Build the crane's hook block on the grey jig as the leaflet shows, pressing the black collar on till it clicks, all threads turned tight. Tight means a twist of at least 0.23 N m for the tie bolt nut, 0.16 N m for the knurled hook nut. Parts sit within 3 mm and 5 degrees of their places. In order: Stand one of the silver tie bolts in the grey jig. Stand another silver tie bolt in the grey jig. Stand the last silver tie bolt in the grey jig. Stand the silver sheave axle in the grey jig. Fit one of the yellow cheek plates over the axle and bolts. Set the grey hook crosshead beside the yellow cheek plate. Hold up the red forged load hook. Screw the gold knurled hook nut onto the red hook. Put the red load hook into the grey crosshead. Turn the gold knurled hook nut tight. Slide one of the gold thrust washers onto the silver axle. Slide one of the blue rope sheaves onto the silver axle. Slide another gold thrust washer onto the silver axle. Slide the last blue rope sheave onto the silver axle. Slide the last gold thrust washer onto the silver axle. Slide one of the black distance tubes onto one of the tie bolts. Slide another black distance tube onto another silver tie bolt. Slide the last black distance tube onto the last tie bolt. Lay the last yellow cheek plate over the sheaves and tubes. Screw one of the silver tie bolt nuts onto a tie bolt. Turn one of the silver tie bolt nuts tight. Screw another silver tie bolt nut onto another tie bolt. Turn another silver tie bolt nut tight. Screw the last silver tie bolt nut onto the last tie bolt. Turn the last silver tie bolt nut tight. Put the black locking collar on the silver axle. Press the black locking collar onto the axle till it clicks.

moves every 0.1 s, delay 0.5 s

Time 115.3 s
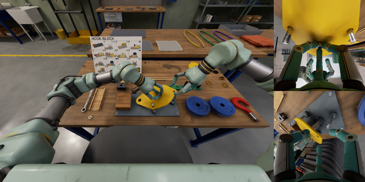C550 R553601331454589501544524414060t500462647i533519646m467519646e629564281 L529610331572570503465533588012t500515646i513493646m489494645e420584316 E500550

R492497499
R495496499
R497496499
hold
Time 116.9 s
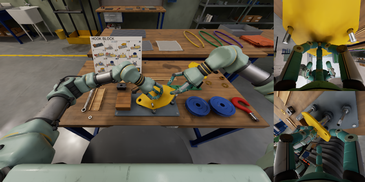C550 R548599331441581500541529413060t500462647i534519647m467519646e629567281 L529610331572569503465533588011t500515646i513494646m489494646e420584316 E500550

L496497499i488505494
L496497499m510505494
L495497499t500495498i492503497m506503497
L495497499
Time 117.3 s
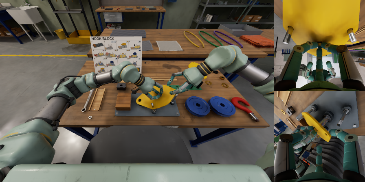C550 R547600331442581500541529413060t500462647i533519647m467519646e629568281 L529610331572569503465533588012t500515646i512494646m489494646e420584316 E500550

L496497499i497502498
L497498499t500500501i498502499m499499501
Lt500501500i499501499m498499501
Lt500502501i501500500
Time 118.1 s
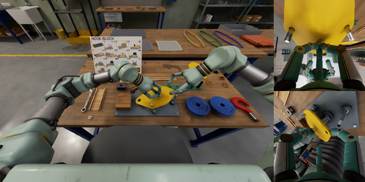C550 R547600331441581499541529413063t500462647i537521648m467519646e628568281 L527610331572569503465533588002t500511645i508496645m494496643e417584315 E500550

Ri488492497 Lt500503502
R498497499500500501500i487491497
R499496499500500504500i486491496 L502501498
R501495499500500507500i485490496 L503502498
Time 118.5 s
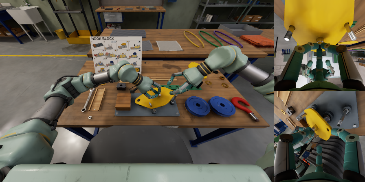C550 R547600331441581500540529413064t500462647i538523648m467519646e628568281 L526609331572570503465533588006t500513645i509495645m491495645e417583315 E500550

R503495499500500508500i484490496 L504502498t500502501
R504494499501500509500i483489496 L505501498
R504494500501500509500i482489495 L505501497
R504493500501500509500i482488495 L506501497
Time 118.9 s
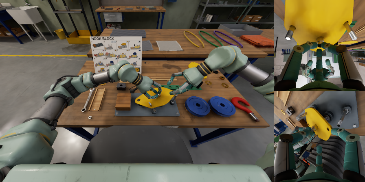C550 R547600331441581500540529413064t500462647i538522647m467519646e628568281 L526609331572570503465533588012t500514646i512493646m488493646e417583315 E500550

R504494500501500508500i482488494 L506501496
R505493500501500508500i481488494 L507501496
R505493500501500508500i481487494 L507501496t500502502
R505493500501500507500 L507501496
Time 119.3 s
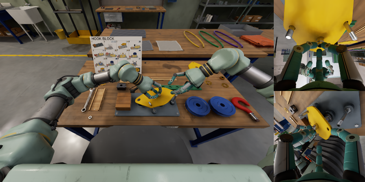C550 R549599331435576499538532413063t500462647i537522647m467519646e630569278 L527609332572570504464532588013t500514646i512493647m488493646e418583315 E500550

R503495499500500505500i483488494
hold
Lt500501501
hold
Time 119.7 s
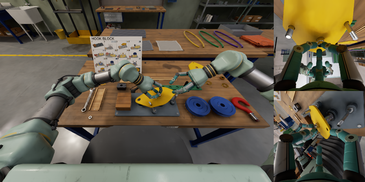C550 R550598331428570500535535413061t500462647i534520647m467519646e632570275 L528609332572570504464532588013t500515646i512493647m488493646e419583315 E500550

Ri484489494
hold
hold
hold
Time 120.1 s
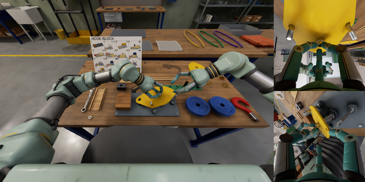C550 R551598331425566500533537413060t500462647i533519647m467519646e632571273 L528609332572570504464532588013t500515647i512493647m488493646e419583316 E500550

hold
hold
hold
hold
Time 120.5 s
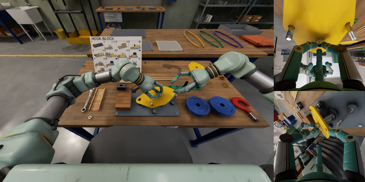C550 R551598331425566500533537413059t500462647i532519646m467519646e632571273 L528609332572570504464532588013t500514647i512493647m488493646e419583316 E500550

hold
hold
Ri485490495
hold
Lt500502501
hold
hold
Ri486490495
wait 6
Ri486491496
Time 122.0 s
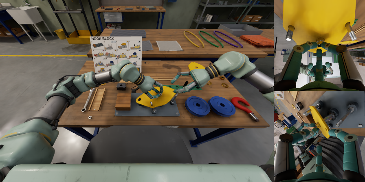C550 R551598331425566500533537413059t500462647i532519646m467519646e632571273 L528609332572569504464532588013t500515647i512493647m488493646e419583316 E500550

hold
hold
Ri487491496
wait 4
Ri488491496
hold
hold
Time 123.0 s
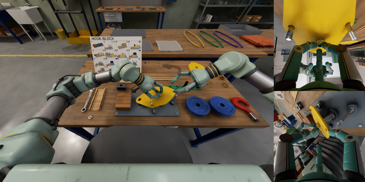C550 R551597331425566500533537413059t500462647i532519646m467519646e633571273 L528609332572570504464532588013t500515647i512493647m488493646e419583316 E500550

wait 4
Ri489491496
hold
Lt500501500
hold
hold
Lt500501501
Ri489492497
hold
hold
hold
Lt500501502
Ri490492496
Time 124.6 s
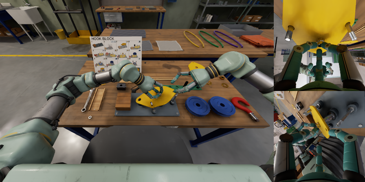C550 R551597331425566500533537413059t500462647i532519646m467519646e632571273 L529609332572570504464532588013t500515646i512493647m488493646e419583316 E500550

hold
Lt500502501
Ri489492497 L503502497t500502501
R499497499 L504502497
L504502498t500502501
R500497499i489492497 L505502498
R500497499 L505502498
R501496499 L506502498
R501496499
R502496499 Lt500503502
R503497499i487493496 L505501497
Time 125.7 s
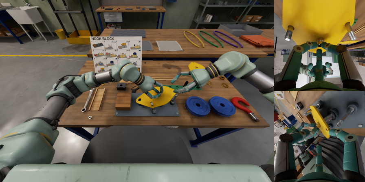C550 R551597331425566500533537413060t500462647i533519647m467519646e633571273 L529609332572570504464532588013t500514647i512493647m488493646e419583316 E500550

R504497498
R505497498
R505497498i487494496 L504502497t500503502
R505500501500500499500t500507500i496499501m506497500
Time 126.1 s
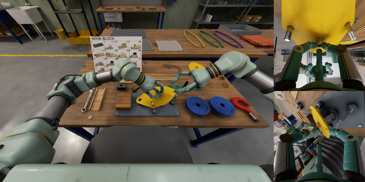C550 R552597331425566500533537413060t500462647i534518647m467519646e633571272 L530609332572570504464532588012t500514646i512493647m488493646e420583316 E500550

R504502506499501496500t500506500i503503503m504498500 Lt500503501
R503505510498502494500t500504499i499500501m506497499
R502508512497502492500t500502500i501501502m501500501
R502511512497502491500t500504500i500500501m503498500
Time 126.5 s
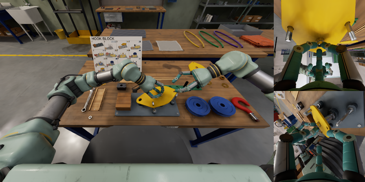C550 R553597331425566500533537413054t500462647i525513644m467519646e633570272 L530609332572569504464532588013t500514647i512493647m488493646e421583316 E500550

R501513511497503491500m503498500
R500513509497503491500t500504500m504498500
R499514507497503491500t500503499i496497499m504498499
R499512506498503492500t500508497i488493495m511494496 Lt500502501
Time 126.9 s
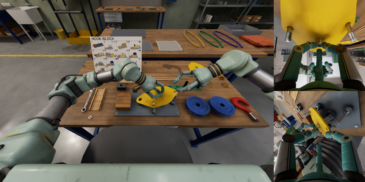C550 R555597333426568500533536413045t500468646i523513645m471516646e633570273 L530609332572569504465532588013t500514647i512493647m488493646e421583316 E500550

R499508504499502494500t500501500i499499500m501499500
Rt500498501i504503501
Rt500496502i507504503
hold
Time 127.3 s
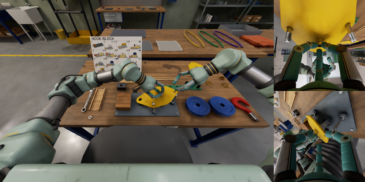C550 R555602337433574499534529411040t500472646i523514646m474514646e630570277 L530609332572569503465532588013t500515647i512493647m488493646e421583316 E500550

Rm499501501
R498499499 Lt500501501
R495501500499499501500
R492504501499498502500
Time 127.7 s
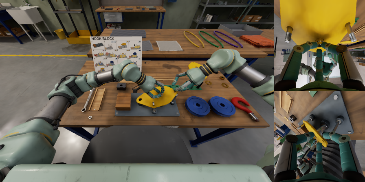C550 R556605338439579499533525409032t500475646i519511645m478512645e629570280 L530609332572569503465532588013t500515647i512493647m488493646e421583316 E500550

R489506501499497502500
R488507502499497503500t500503500i497498500m503498500
R488507501t500507497i490494496m510494496
R489506501t500502500i497499500m502499500
R489504500t500508498i490494496m510494496
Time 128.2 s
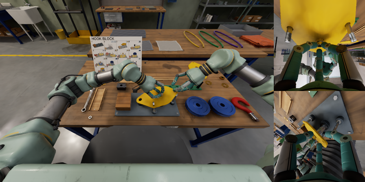C550 R555605338439579499534525409038t500473647i523513647m476514647e629570280 L530609332572569503465532588013t500515647i512493647m488493646e421583316 E500550

R490503499t500517493i480488488m520488488
R493502499t500499501i503502501m498501501
Ri508505503m492506504 Lt500501500
Rt500489505i509506504m487511507
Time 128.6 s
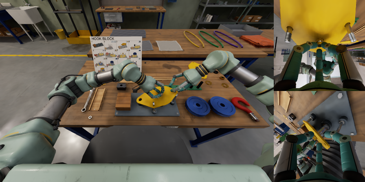C550 R552608339437577496536525410031t500476646i520511646m479512646e627572282 L530609332572569503465532588013t500514647i512493647m488493646e421583316 E500550

Rt500500502i501501502m498503503
Rt500505500i497498501m503499501
Rt500507500i495497500m505497500
Rt500506499i495497499m505497499 Lt500501501
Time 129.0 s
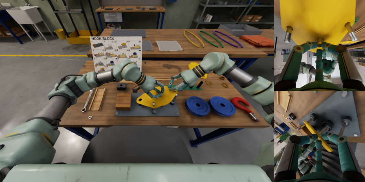C550 R549609339436577496535525410010t500486643i513507643m490503640e626573284 L530609332572569504464532588013t500515647i512493647m488493646e421583316 E500550

Rt500506500i495497500m505497500
Rt500506500i495497500m505497500
Rt500505500i495497500m505497500
Rt500506499i499499499m506497499
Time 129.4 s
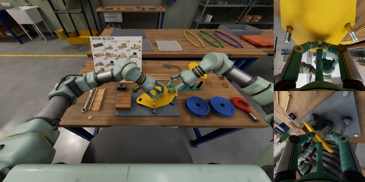C550 R549609339436577496536525410026t500480647i519511647m482511647e626574284 L530609332572569503465532588013t500515646i512493647m488493646e421583316 E500550

Rt500506499m507497499
Rt500506499m507497499
R499499499t500505500m507498499
Rt500506497i490494495m510496495
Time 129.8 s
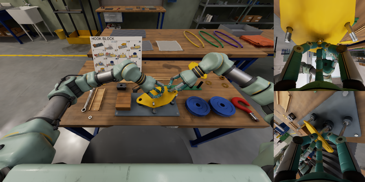C550 R549609339436577496536525410014t500487647i514508647m486508647e626574284 L531609332572569503465532588013t500515646i512493647m488493646e421583316 E500550

Rt500521485i471483479m528486477
Rt500533472i458475458m540479456
Rt500536466i455473447m542478446
Rt500535468i455473448m542478449
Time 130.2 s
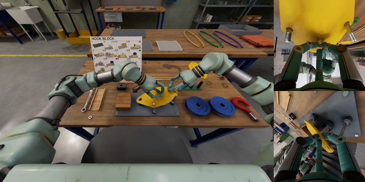C550 R549609339436577496536525410008t500492647i515509648m490504648e626574284 L531609332572569503465532588013t500515646i512493647m488493646e421583316 E500550

hold
Lt500500501
hold
hold
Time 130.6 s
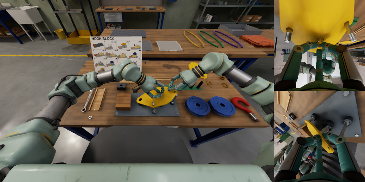C550 R548609339436577496535525410002t500495645i513509647m493502646e626574284 L531609332572569503465532588013t500514646i512493647m488493646e421583316 E500550

hold
R499499499 L500501497t500499500
R497499499 L499502497
R496498499 L498502497
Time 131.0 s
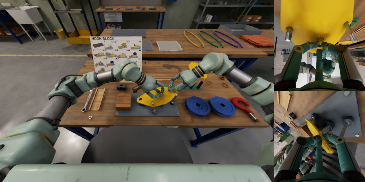C550 R548609339435576496535526410001t500496645i512509647m493502645e626574284 L530609332572569504465532588013t500515647i512493647m488493646e421583316 E500550

R495498499 L498502497
R495498499
hold
Lt500500499
L500501496
hold
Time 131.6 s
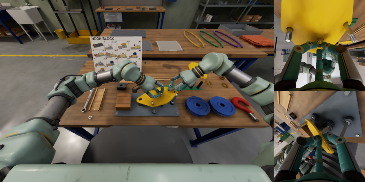C550 R548609339435576496535525410001t500496644i512510647m493502645e625574284 L530609333572569504465532588013t500515647i512493647m488493646e420583316 E500550

hold
hold
L489496498498502504500t500505500i505497500m494497500
L476493499497503508500t500510500i507496500m492496500
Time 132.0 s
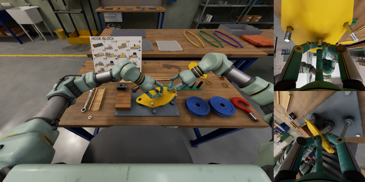C550 R547609339436576496535525410001t500496644i512510647m494502645e625574284 L529609332572569503465532588013t500514646i512493647m488493646e420583316 E500550

R498496499 L463494502496503512500t500510500
L455497503496503514500t500504500i504498500
L452505504495504515500
R500495498 L452511504495504515500
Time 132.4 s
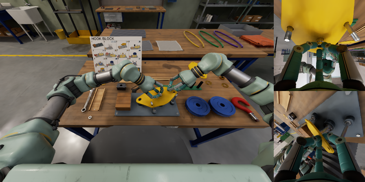C550 R547609339436576496535525410001t500496644i512510647m494502645e625574284 L529609332572569503465532588014t500515646i513493647m488493646e420583316 E500550

L453517505495504515500
L456522505496504516500
L460528505496504516500t500499500
L464532504496504516500
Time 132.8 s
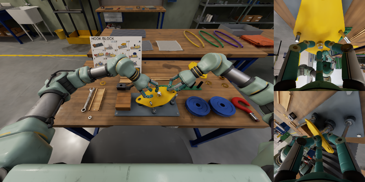C550 R546609339435576496535526410001t500496644i512510647m494502645e625574284 L518609333563578498463532588030t500525646i519489646m480489646e415577316 E500550

L474534502496504515500
L484532500497503513500
L493523499498502509500
Rt500533470
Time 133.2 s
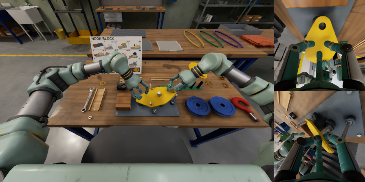C550 R547609339435576496535526410001t500496644i512510647m494502645e625574284 L504615334549587491462530588030t500524646i520489646m480489646e410571315 E500550

hold
L499500498
hold
hold
